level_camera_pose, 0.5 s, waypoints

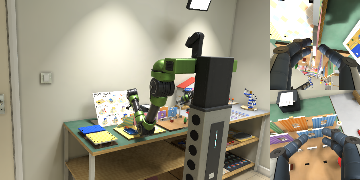R 445 505 2090, -37 61 70, 88 -2 48, 29, tips 0 -24 146, 12 22 147, -12 22 147. L 65 574 1882, 46 88 16, -50 10 86, 15, tips 0 17 145, 12 -15 147, -12 -15 147. Base. Camera 680, 1 19 98, 100 -5 0
R611626773463561570588498548029t500500500i500500500m500500500 L516644720546588516450510586015t500500500i500500500m500500500 B500500500

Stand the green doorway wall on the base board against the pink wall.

R611626772463561570588498548029i500500499m500500499 L517636721546588516450510586018i500498500m500498500 B500499500
